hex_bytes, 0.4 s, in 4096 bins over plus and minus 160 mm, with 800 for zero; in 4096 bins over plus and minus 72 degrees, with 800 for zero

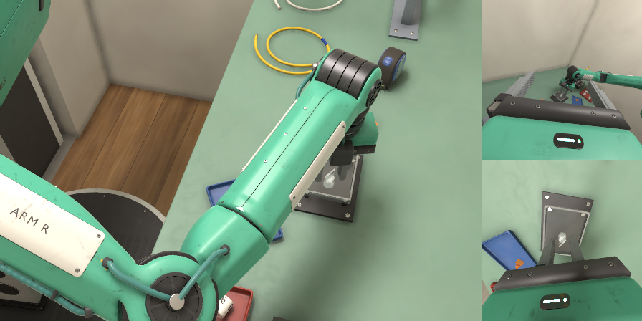R 133 734 530, 0 100 0, 100 0 7, 29. L 102 400 910, 40 7 -91, -90 -18 -40, 110. Camera 1602, -1 80 60, 100 2 0

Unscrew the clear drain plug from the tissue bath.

7F28057FC8017FFA0ABCF800800800800800800000
